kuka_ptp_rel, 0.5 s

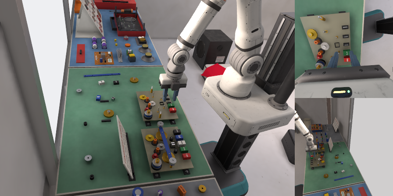R joints 6 17 139 0 25 -86, 392 -33 77, -1 0 -100, -98 18 1, 36. Torso joints 531. Base. Camera 852 659 730, -35 -69 -63, -92 37 10

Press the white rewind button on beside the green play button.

PTP_REL {A1 9.24, A2 5.94, A3 -13.41, A4 0.12, A5 7.42, A6 -14.77}
GRIP(41.3)
